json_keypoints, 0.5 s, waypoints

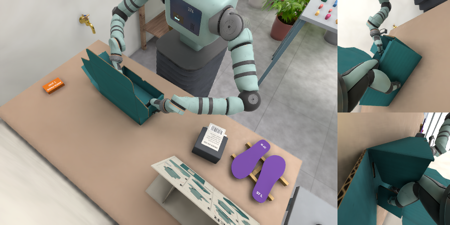R 496 -118 838, 81 -4 -59, 0 100 -6, 0, tips 7 28 104, 19 40 105, 4 40 103. L 452 146 824, 25 -13 -96, -4 99 -15, 4, tips 12 -33 103, 14 -49 104, 4 -50 104. Base. Camera 785 511 1645, -41 -32 -86, -69 72 6
{"right": {"points": [399.0, -113.5, 908.7, 496.1, -128.2, 839.1, 496.2, -108.2, 837.8], "thumb": [6.7, 28.1, 104.3], "index": [18.6, 39.8, 104.5], "middle": [3.8, 39.6, 102.9]}, "left": {"points": [421.4, 161.9, 939.1, 451.1, 157.8, 822.3, 452.1, 134.3, 825.8], "thumb": [12.2, -33.0, 103.5], "index": [13.8, -48.9, 103.7], "middle": [3.6, -49.8, 103.8]}, "base": [0.0, 0.0, 0.000]}

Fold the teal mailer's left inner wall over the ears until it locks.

{"right": {"points": [399.7, -113.3, 908.0, 497.5, -127.9, 839.3, 497.5, -107.9, 838.1], "thumb": [8.3, 41.6, 100.0], "index": [16.7, 33.2, 101.8], "middle": [4.0, 37.6, 102.2]}, "left": {"points": [419.7, 158.5, 925.3, 451.2, 152.3, 809.2, 452.6, 132.0, 812.5], "thumb": [16.7, -59.9, 89.0], "index": [16.3, -32.8, 95.9], "middle": [4.0, -42.7, 100.1]}, "base": [-0.1, 0.1, 0.000]}
